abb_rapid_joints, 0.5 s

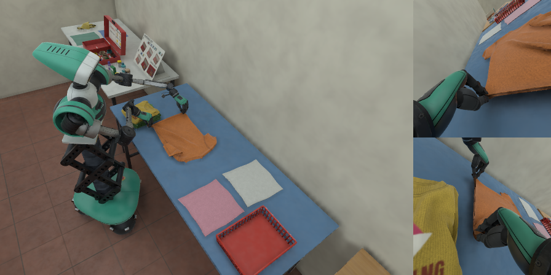R joints 57 -9 -99 86 11 -90 96, 343 208 52, 10 1 -99, 99 10 10, 0, tips 14 39 125, 22 50 126, 4 49 126, -12 47 121, -27 49 110. L joints 42 47 -40 56 108 -46 -68, 600 354 51, 20 -17 -96, -74 62 -26, 0, tips 17 -39 125, 22 -51 126, 8 -49 125, -13 -47 122, -27 -49 109. Torso joints 306. Base. Camera 568 -1287 1395, 10 71 -70, 99 -7 7
T_ROB_R: MoveAbsJ [56.9,-9.3,-98.8,86.3,11.1,-90.0,95.7], vmax, fine, tool0;
T_ROB_R: g_MoveTo 0.0;
T_ROB_R: Set_thumb [13.9,39.4,124.7];
T_ROB_R: Set_index [22.5,50.4,125.7];
T_ROB_R: Set_middle [4.3,49.0,126.1];
T_ROB_R: Set_ring [-12.5,47.0,121.2];
T_ROB_R: Set_little [-27.3,49.4,109.5];
T_ROB_L: MoveAbsJ [42.1,47.4,-40.3,56.2,108.0,-45.7,-67.7], vmax, fine, tool0;
T_ROB_L: g_MoveTo 0.0;
T_ROB_L: Set_thumb [16.9,-39.3,124.7];
T_ROB_L: Set_index [21.7,-51.0,125.9];
T_ROB_L: Set_middle [8.1,-49.1,125.4];
T_ROB_L: Set_ring [-13.0,-46.9,121.9];
T_ROB_L: Set_little [-27.3,-48.7,109.2];
Set_torso [306.3];
Set_base [0.0,0.0,0.0];

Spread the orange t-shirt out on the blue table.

T_ROB_R: MoveAbsJ [52.5,-10.3,-97.1,83.3,7.6,-88.8,93.4], vmax, fine, tool0;
T_ROB_R: Set_thumb [20.7,79.9,101.5];
T_ROB_R: Set_index [17.7,26.0,112.6];
T_ROB_R: Set_middle [4.9,35.3,118.4];
T_ROB_R: Set_ring [-12.4,47.3,121.5];
T_ROB_R: Set_little [-27.1,49.8,109.5];
T_ROB_L: MoveAbsJ [41.9,46.2,-39.8,52.9,108.8,-46.8,-71.0], vmax, fine, tool0;
T_ROB_L: Set_thumb [21.1,-79.7,101.5];
T_ROB_L: Set_index [18.1,-26.0,112.9];
T_ROB_L: Set_middle [4.7,-38.1,119.2];
T_ROB_L: Set_ring [-13.0,-46.8,121.9];
T_ROB_L: Set_little [-27.3,-49.4,109.1];
Set_base [0.0,0.1,0.0];
